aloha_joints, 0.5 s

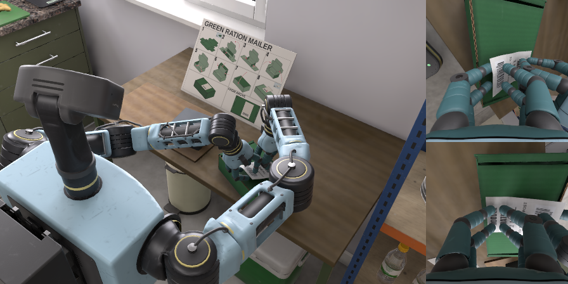R joints 91 17 -98 55 -85 84 63, 600 -127 942, 1 0 -100, -91 42 -1, 5, tips 18 -10 131, 19 11 131, -19 12 131, -19 -10 131. L joints 60 1 -62 84 37 -92 -138, 526 -89 955, 40 -17 -90, 83 -37 43, 13, tips 19 16 131, 19 -13 131, -19 -16 131, -19 16 131. Torso joints 704. Base. Camera -207 -466 1815, 61 42 -68, 57 -82 1
[1.044, 0.011, -1.089, 1.472, 0.639, -1.603, -2.403, 0.12, 0.019, 0.016, 0.131, 0.019, -0.013, 0.131, -0.019, -0.016, 0.131, -0.019, 0.016, 0.131, 1.588, 0.295, -1.712, 0.964, -1.489, 1.464, 1.092, 0.05, 0.018, -0.010, 0.131, 0.019, 0.011, 0.131, -0.019, 0.012, 0.131, -0.019, -0.010, 0.131, 0.704, 0.000, 0.000, 0.000]

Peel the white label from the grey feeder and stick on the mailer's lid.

[1.097, -0.037, -1.046, 1.411, 0.766, -1.757, -2.435, 0.17, 0.019, 0.016, 0.131, 0.019, -0.020, 0.131, -0.019, -0.016, 0.131, -0.019, 0.017, 0.131, 1.575, 0.289, -1.713, 0.945, -1.484, 1.461, 1.079, 0.08, 0.018, -0.013, 0.132, 0.019, 0.011, 0.131, -0.019, 0.012, 0.131, -0.019, -0.016, 0.132, 0.703, 0.000, 0.000, 0.000]
